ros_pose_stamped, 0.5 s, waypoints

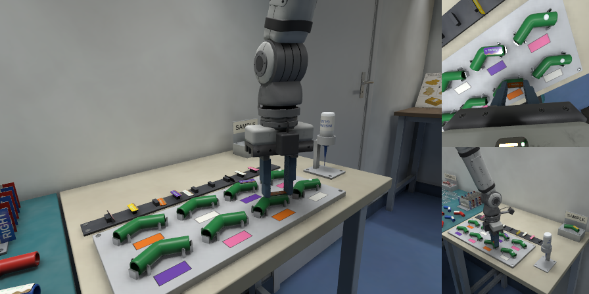R 458 -16 44, 0 0 -100, -20 -98 0, 34. Camera 113 238 235, 89 -37 -25, -39 -92 -4
pose: {position: {x: 0.4578, y: -0.0164, z: 0.0441}, orientation: {x: -0.995, y: 0.098, z: -0.001, w: 0.001}}
gripper: {position: 0.0337}

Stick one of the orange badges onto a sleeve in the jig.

pose: {position: {x: 0.4570, y: -0.0166, z: 0.0459}, orientation: {x: -0.995, y: 0.098, z: -0.001, w: 0.000}}
gripper: {position: 0.0407}
